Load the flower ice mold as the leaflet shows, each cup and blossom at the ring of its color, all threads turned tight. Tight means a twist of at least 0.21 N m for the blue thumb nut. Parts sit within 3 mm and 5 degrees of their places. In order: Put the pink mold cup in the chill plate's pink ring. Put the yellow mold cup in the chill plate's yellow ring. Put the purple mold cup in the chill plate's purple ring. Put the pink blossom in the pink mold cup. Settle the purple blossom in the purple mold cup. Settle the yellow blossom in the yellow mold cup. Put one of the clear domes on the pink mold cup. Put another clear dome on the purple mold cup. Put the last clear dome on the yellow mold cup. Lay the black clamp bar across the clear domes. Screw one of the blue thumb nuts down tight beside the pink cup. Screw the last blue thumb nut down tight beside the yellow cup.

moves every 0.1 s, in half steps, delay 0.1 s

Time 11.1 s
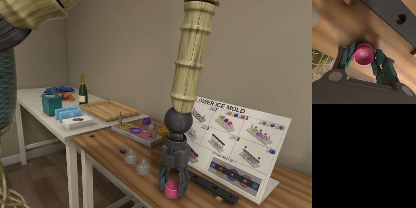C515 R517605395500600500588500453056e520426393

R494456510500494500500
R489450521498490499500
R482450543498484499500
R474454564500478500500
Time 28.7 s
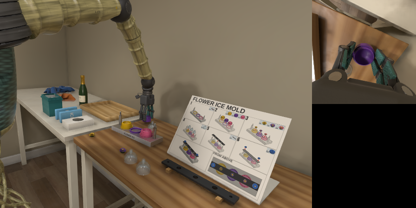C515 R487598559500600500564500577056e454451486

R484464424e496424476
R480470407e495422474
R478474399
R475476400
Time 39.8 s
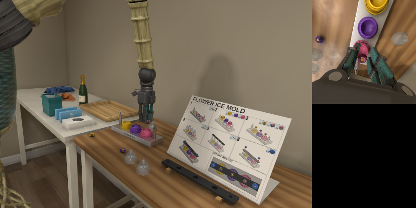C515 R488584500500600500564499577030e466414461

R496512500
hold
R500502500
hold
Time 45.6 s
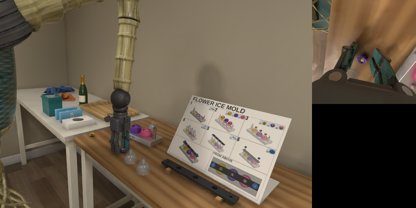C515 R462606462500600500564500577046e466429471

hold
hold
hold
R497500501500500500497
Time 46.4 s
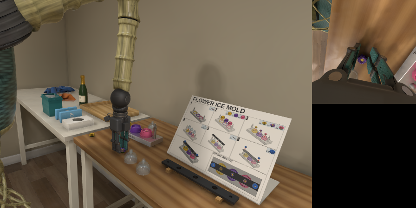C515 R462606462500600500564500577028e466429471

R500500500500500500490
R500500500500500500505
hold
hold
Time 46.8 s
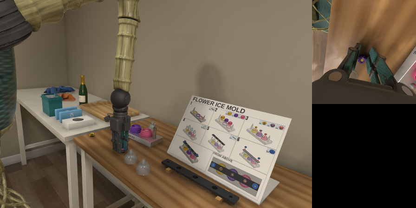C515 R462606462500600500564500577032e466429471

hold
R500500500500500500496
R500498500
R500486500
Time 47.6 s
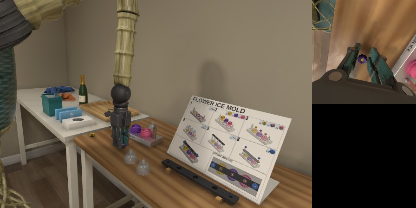C515 R462598464500600500564500577029e463420467

R513450567
R515454585
R516458595
R517464598
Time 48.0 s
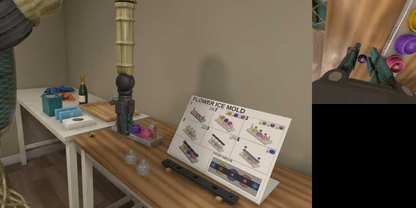C515 R465588481500600500564500577029e457412465

R517470598
R516476592
R514480584
R513488570e486510515
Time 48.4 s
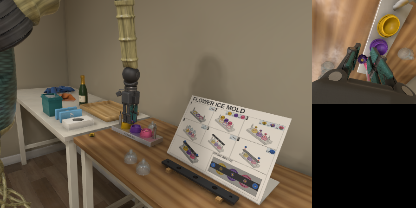C515 R469583499500600500564500577029e454411466

R514496561
R510506544
R506514532
R504516517
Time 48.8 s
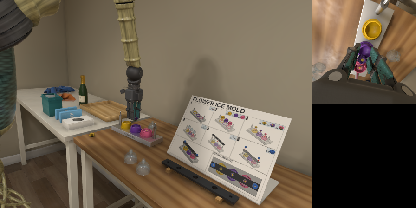C515 R471584511500600500564500577029e452415470

R500514504
hold
hold
R500500500
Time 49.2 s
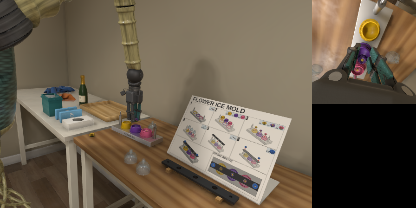C515 R471586512500600500564500577029e452417471

hold
hold
hold
R501508498
R504518498
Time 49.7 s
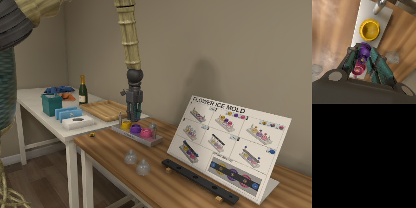C515 R471586512500600500564500577029e453417471

R503524499
R502524501
R498520499
R498514499
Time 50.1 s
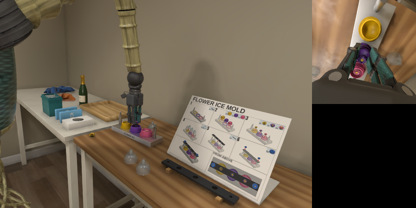C515 R472591512500600500564500577029e454421473

R500510500
R500506500
hold
hold
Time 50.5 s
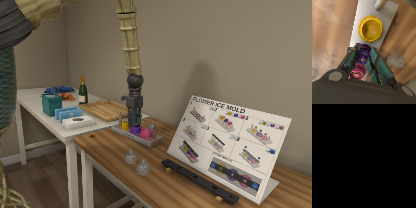C515 R472593512500600500564500577029e454423473

hold
R500500500500500500533
hold
hold
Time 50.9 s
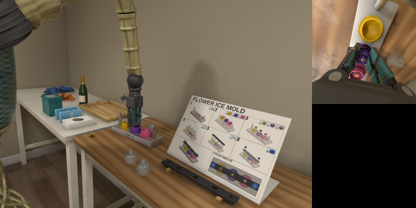C515 R472593512500600500564500577037e455423473

hold
hold
hold
hold
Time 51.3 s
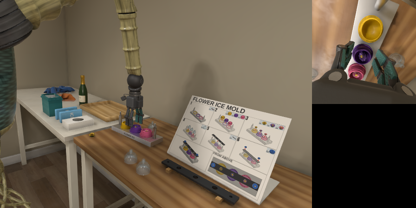C515 R472593512500600500564500577062e455423473

hold
R508506491500500500514
R514512485
R513520487
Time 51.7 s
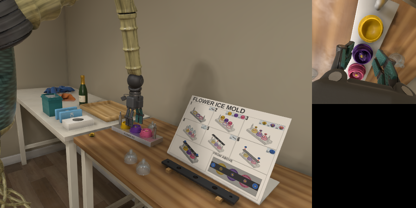C515 R473593511500600500564500577062e455423473

R509524494
R504520498
R500512500
hold
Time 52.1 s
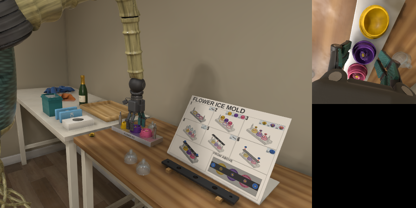C515 R475598509500600500564500577076e458427474

hold
hold
R497500501500500500474
hold
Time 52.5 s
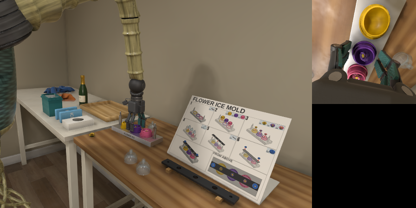C515 R475599509500600500564500577070e458427474

hold
hold
R500496500
R500488500500500500492
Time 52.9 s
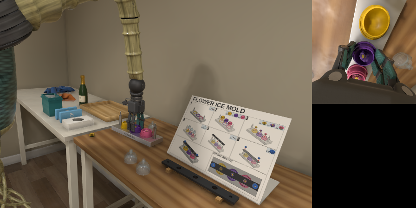C515 R475599509500600500564500577056e458427474

R500480500
R500476500
R498476499
R500478500
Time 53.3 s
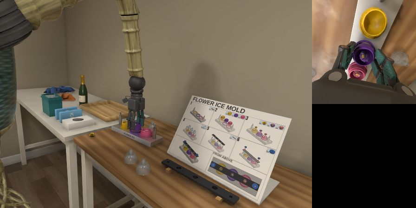C515 R475595509500600500564500577056e458424473

R500486500494502506500
R502494501483502516500
R502500504477500521500
R504502505474498524500e539536498
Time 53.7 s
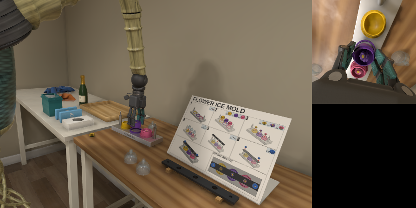C515 R475592510491599490564513576056e463425470

R502500504474500524500
R501500503475500525500
R503500502475500525500
R503504502474500524500
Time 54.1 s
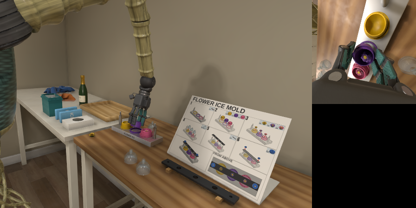C515 R476592510474592471559539571056e471435471

R503504502481500519500
R499500502492500509500
R498496499504500498500
R495496497515500483500
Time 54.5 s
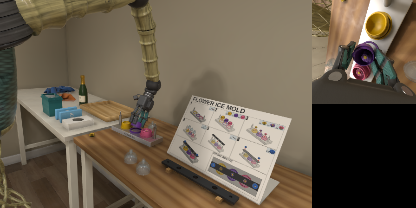C515 R476593511467587465555548568056e474440471

R495496497524500477500
R497496498525500475500
R497498498525500475500
R497498498526500476500
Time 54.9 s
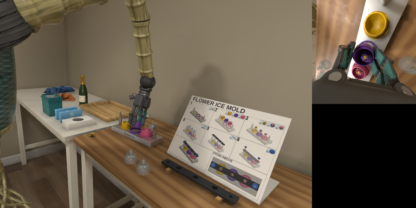C515 R475592510481596479561529574056e469432470

R495496497526500476500
R496496495525500475500
R495498497525500475500
R497500498525500475500
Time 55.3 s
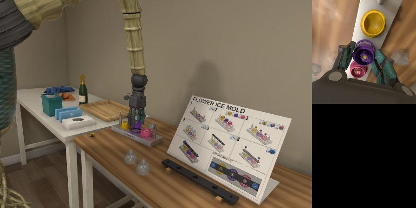C515 R475592510501600501564499577056e457422471

R496500495525500475500
R495500497526500476500
R495500497526500476500
R495500497525500475500
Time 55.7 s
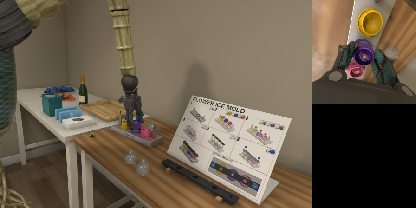C515 R474592509518596520562474574056e443420476

R495502497525500475500e424520535
R495502497525500475500e436526531
R498502496520500479500
R499500497511500490500
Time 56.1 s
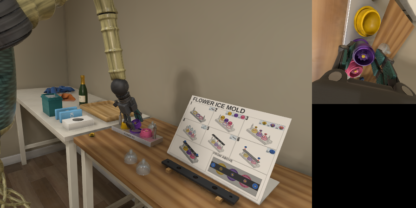C515 R473593508534587535555451568056e429425483

R499500502498500503500
R502500501483500516500
R503498502476500523500
R505496503472500525500
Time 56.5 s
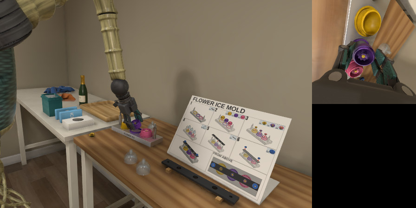C515 R474593508526592528559462571056e436422480

R504496505474500524500
R502498504475500525500
R502498504475500525500
R505498503474500526500
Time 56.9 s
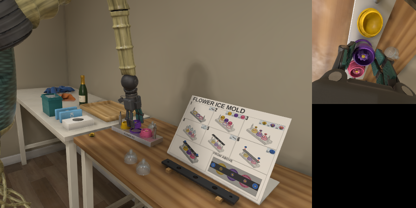C515 R474592509511599512563484576056e446420475

R503498502480500521500
hold
R499498502497500501500
R498498499
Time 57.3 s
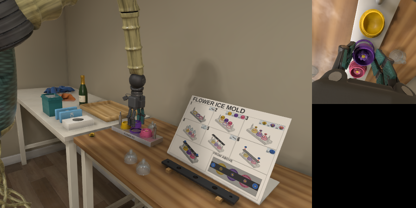C515 R475592510500600500564500577056e457422471

hold
hold
hold
R500500500
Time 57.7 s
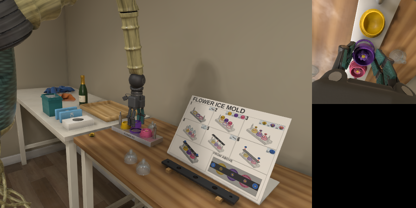C515 R475592509500600500564500577056e456422472

R500500500
hold
hold
R500510500
